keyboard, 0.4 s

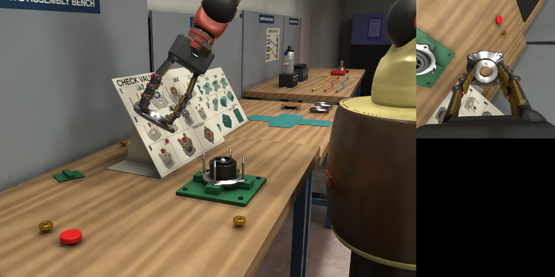R -116 178 932, -51 84 -18, -79 -54 -29, 61. Base. Camera 390, 0 26 97, 100 0 0

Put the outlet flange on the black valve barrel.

> d43 f15 s17 k3 q2 l10 x9
